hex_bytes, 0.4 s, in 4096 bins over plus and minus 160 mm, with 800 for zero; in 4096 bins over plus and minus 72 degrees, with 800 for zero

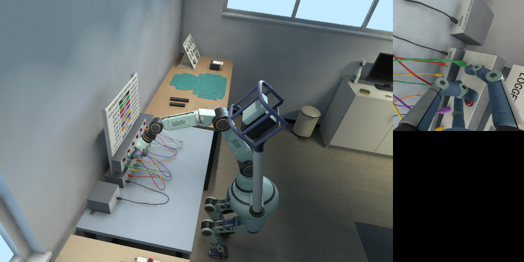R -259 1046 1046, -51 83 -23, -85 -43 32, 32, tips 0 27 108, 20 11 147, -20 11 146. Base. Camera 1236, 6 61 79, 100 -10 0

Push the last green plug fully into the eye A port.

79569F5738007A2702C68800800800800800800800800800800800800
